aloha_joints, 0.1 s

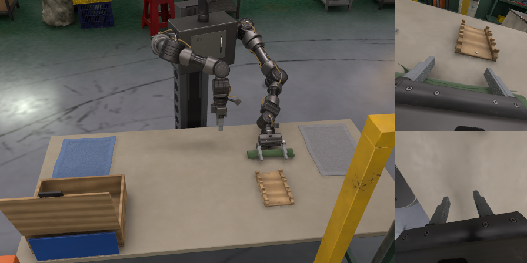R joints 114 14 -119 88 -68 13 91, 606 -159 117, 17 -6 -98, 94 -30 17, 51. L joints 65 8 -80 55 -2 -30 -106, 828 24 26, 89 -28 -37, -31 -95 0, 109. Torso joints 641. Base. Camera 1887 -866 1259, -71 32 -63, 41 91 1
[1.130, 0.142, -1.401, 0.953, -0.031, -0.521, -1.842, 0.99, 1.982, 0.242, -2.078, 1.538, -1.186, 0.235, 1.583, 0.47, 0.641, 0.000, 0.000, 0.000]

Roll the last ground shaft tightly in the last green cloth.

[1.134, 0.115, -1.402, 0.888, -0.030, -0.484, -1.842, 0.99, 1.981, 0.242, -2.079, 1.535, -1.185, 0.237, 1.580, 0.47, 0.641, 0.000, 0.000, 0.001]
